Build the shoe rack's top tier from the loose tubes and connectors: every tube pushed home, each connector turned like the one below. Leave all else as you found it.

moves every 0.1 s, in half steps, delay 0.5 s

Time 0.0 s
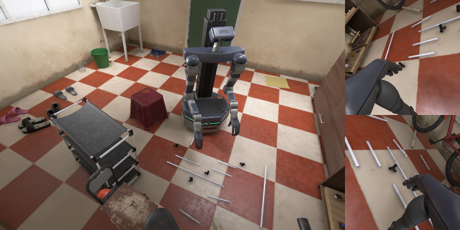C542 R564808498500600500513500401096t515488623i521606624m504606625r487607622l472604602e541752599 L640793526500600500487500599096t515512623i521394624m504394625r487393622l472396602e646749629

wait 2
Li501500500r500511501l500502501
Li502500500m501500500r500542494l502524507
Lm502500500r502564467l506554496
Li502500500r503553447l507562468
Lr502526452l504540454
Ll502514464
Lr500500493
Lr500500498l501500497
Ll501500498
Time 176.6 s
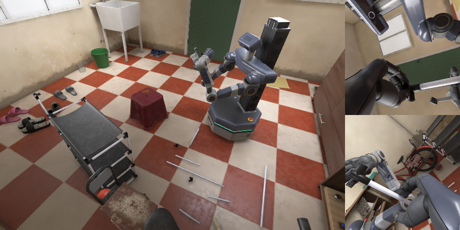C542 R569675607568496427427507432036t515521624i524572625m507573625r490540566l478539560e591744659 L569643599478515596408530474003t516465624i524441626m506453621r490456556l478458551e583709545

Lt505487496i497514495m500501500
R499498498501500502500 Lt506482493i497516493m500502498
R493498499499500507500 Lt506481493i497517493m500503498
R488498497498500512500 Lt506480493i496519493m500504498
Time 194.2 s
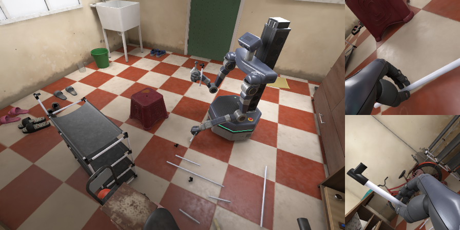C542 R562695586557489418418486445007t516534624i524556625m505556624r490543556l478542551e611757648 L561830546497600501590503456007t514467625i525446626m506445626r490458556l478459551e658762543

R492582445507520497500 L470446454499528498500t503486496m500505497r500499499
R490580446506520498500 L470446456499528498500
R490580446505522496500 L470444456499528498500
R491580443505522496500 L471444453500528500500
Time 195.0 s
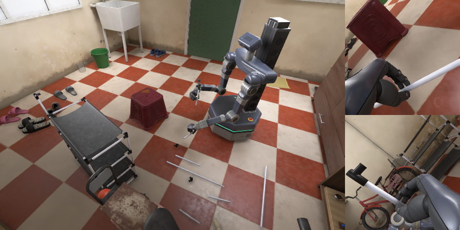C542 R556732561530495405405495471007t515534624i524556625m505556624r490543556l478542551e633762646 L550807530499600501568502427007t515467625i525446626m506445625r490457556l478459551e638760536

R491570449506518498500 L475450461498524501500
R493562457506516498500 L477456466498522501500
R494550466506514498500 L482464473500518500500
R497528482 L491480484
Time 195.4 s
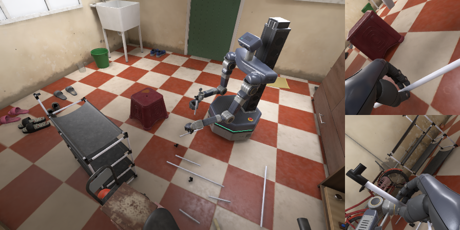C542 R554750548515498401401498485007t515534624i524556625m505556624r490543556l478542551e636762647 L543795520500600501551501414007t515467625i525446626m507445625r490457556l478459551e623753528

L498494496
R499498503 L501498502
R502498499
Lt504486496i497509496
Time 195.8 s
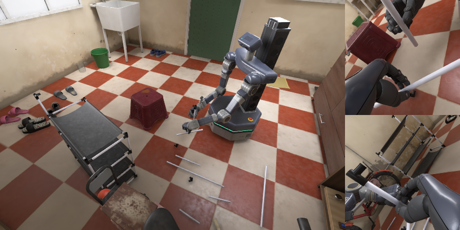C542 R552763539504501400400501496007t515534624i524556625m505556624r490543556l478542551e632762643 L539786512500600500536500407007t515467625i525446626m507445625r490457556l478459551e612743519

hold
R501498502
hold
R501498502t503520492i497487494m500493497
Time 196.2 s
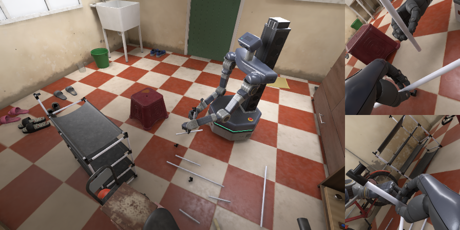C542 R551767536500502400400501500007t515534624i524556625m505556624r490543556l478542551e632762641 L537783510500600501532501405007t515467625i525446626m507445625r490457556l478459551e609740517

R501496502
hold
Rt504522492
hold
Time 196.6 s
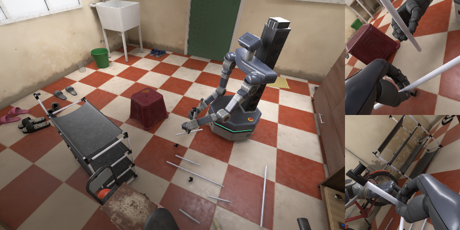C542 R551767536500502400400501500007t515534624i524556625m505556624r490543556l478542551e632762641 L537783510500600501532501405007t515467625i524446626m507445625r490457556l478459551e609740517

hold
R501496502 L500496500
R501490502e501490497 L500490500e500490500
R500484500e503482497 L501482502e500482500
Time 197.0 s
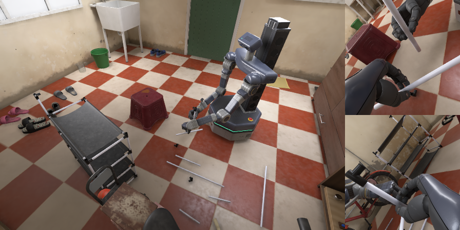C542 R551767536500502400400501500007t515534624i524555625m506556624r490543556l478542551e632762641 L537783510500600501533501405007t515467625i524446626m507445625r490457556l478459551e609740517

R500476500e501476497 L503476501e500474500
R499470503t504520492e500470500 L502470499e500470500
R501462502e500464500 L500462500e499462498
R502456499e498460501 L501456502e497458499
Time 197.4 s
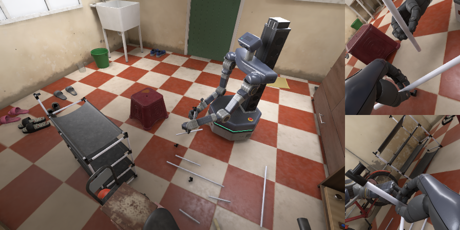C542 R551767536500502400400501500006t515534624i524555625m506556624r490543556l478542551e632762641 L537783510500600501533501405007t515467625i524446626m507445625r490457556l478459551e609740517

R500450500e498458501 L501450502e498456501
R499448503e498458501 L501448502e497456499
R501452502e499458503 L500450500e497456499
R503454501e498458501 L500454500e497456499
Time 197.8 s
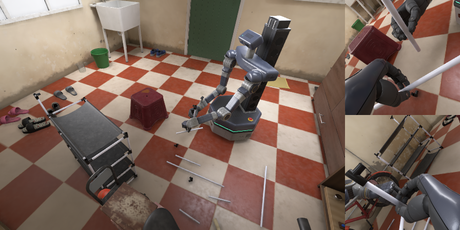C542 R551761536500502400400501500007t515534624i524555625m506556624r490543556l478542551e633757641 L537777510500600501533501405007t515467625i524446626m507445625r490457556l478459551e609735517

R500456500e500458500 L501456502e498458501
R500458500e499458498 L501458502e500458500
R501458502e500458500 L502458499e499458498
R501460502e500458500 L502460499e499458498
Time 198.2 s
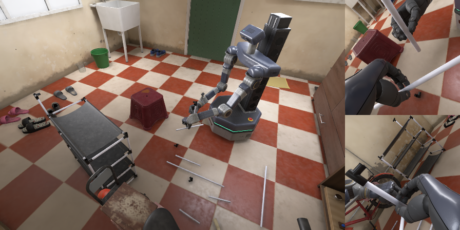C542 R551750536500502400400501500007t515534624i524555625m506556624r490543556l478542551e632748641 L537767510500600501533501405007t515467625i524446626m507445625r490457556l478459551e609726517

R501458502t504521492m500492496e500458500 L501458502e498458501
R500454500e499458498 L501456502t502486496i498509497m499504499e498456501
R500456500e499458498 L501456502e497456499
R501456502e498458501 L500454500e499456498
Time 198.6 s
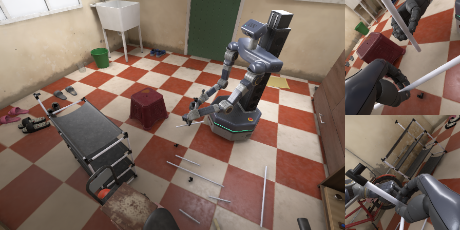C542 R551741536500502400400501500007t515534624i524555625m506556624r490543556l478542551e632739641 L537757510500600501533501405007t515467625i524446626m507445625r490457556l478459551e609717517

R503458501e500458500 L500456500e499456498
R501456502e500458500 L501456502e498456501
R500458500e499458498 L503458501e498458501
R500458500e499458498 L503458501e500458500
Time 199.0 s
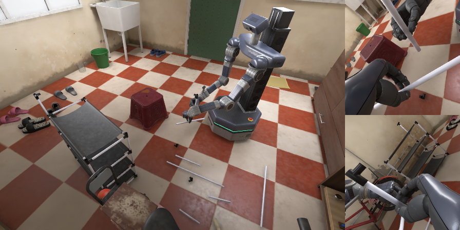C542 R551732536500502400400501500006t515534624i524555625m506556624r490543556l478542551e632729641 L537748510500600501532501405007t515467625i524446626m506445625r490457556l478459551e609708517

R503456501e498458501 L501456502e499456498
R503458501e500458500 L501456502e497456499
R501458502e500458500 L500456500e497456499
R501458502e499458498 L501458502e498458501
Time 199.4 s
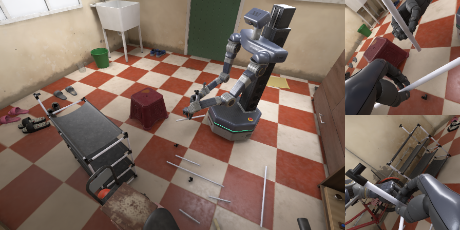C542 R551723536500502400400501500006t515534624i524555625m506556624r490543556l478542551e632720641 L537739510500600501533501405007t515467625i524446626m506445626r490457556l478459551e609698517

R501456502e499458498 L501456502e498458501
R501456502e497458499 L503456501e499458498
R502456499e497458499 L503456501e499456498
R500458500e499458498 L501458502e497456499
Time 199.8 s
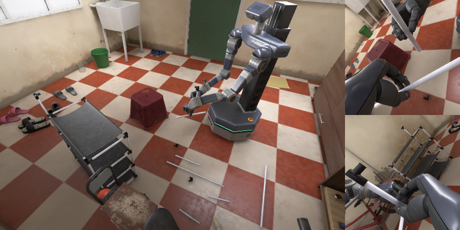C542 R551714536500502400400501500006t515534624i524555625m506556624r490543556l478542551e632711641 L537730510500600501533501405007t515467625i524446626m506445626r490457556l478459551e609689517

R501460502e499458498 L501458502e497456499
R501458502e500458500 L500456500e497456499
R503456501e498458501 L502456499e497456499
R501454502e498458501 L503456501e498456501
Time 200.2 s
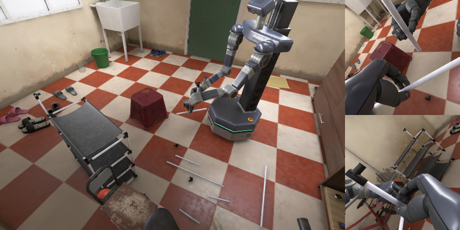C542 R551704536500502400400501500006t515534624i524555625m506556624r490543556l478542551e632702641 L537720510500600501533501405007t515467625i524446626m506445626r490457556l478459551e609680517

R501456502e499458498 L501456502e498456501
R501458502e499458498 L501456502e497456499
R501458502e499458498 L501458502e499456498
R501462502e499458498 L501462502e500458500
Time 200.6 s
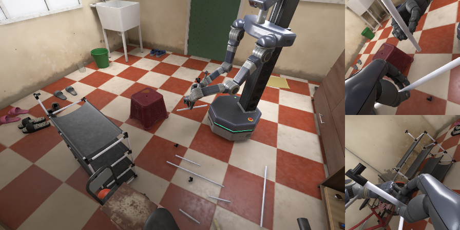C542 R551697536500502400400501500006t515534624i524555625m506556624r490543556l478542551e632693641 L537713510500600501533501405007t515467625i524446626m506445626r490457556l478459551e609671517

R503468501e500458496 L503468501e500458500
R502474499e500468496 L503474501e500466500
R500480500e499480498 L503482501e498478501
R503490501e498492501 L501488502e497490499
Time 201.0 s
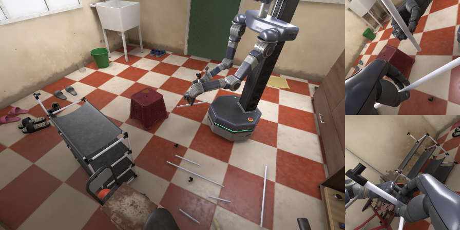C542 R551686536500502400400501500006t515534624i524555625m506556624r490543556l478542551e632683641 L537702510500600501532501405007t515467625i524446626m506445626r490457556l478459551e609662517

hold
hold
hold
hold
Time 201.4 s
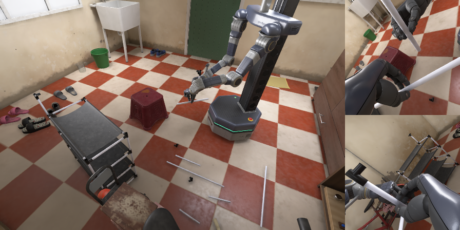C542 R551680536500502400400501500006t515534624i524555625m506556624r490543556l478542551e633675641 L537696510500600501532501405007t515467625i524446626m506445626r490457556l478459551e609653517

Lt504486496m500505497 B501498501
B502495502
B503490503
L502498504 B505486505
B506482507
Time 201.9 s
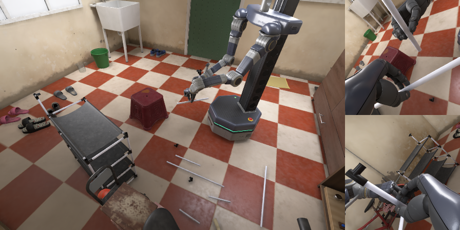C542 R551679536500502400400501500006t515534624i524555625m506556624r490543556l478542551e633674641 L537695510500600501533501405007t515467625i524446626m506445626r490457556l478459551e609652517

B508478508
B509473509
B511470510
B512466512
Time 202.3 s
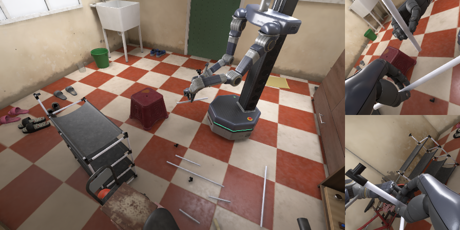C542 R550679538501502400400501499006t515534624i524555625m506556624r490543556l478542551e631674643 L537695511500600501533501406007t515467625i525446626m506445625r490457556l478459551e609652519

B513463513
B514459515
B516456516
B517453517
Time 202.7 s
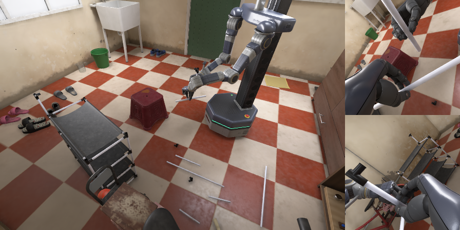C542 R546679545504502400400501496006t515534624i524555625m506556624r490543556l478542551e626674651 L534695518500600501536501407007t515467625i525446626m506445625r490457556l478459551e606652526

B518450517
B519446519
B520444520
B521442521
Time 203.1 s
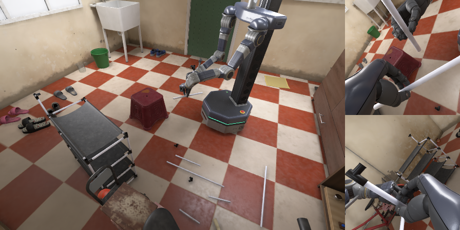C542 R540679555508502400400501492006t515534624i524555625m506556624r490543556l478542551e615674664 L529695528500600501540501408007t515467625i525446626m506445625r490457556l478459551e600652539

B522440521
R500498500 B523437522
B523435523
B524434524
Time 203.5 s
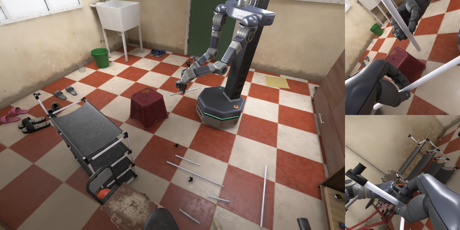C542 R531679569513502401401501487006t515534624i524555625m506556624r490543556l478542551e600674681 L521695541500600501545501411007t515467625i525446626m506445625r490457556l478459551e592652556

B525433524
Rt505521492i497488495 B525432524
Lt502486496m500504499 B525431525
B526430525
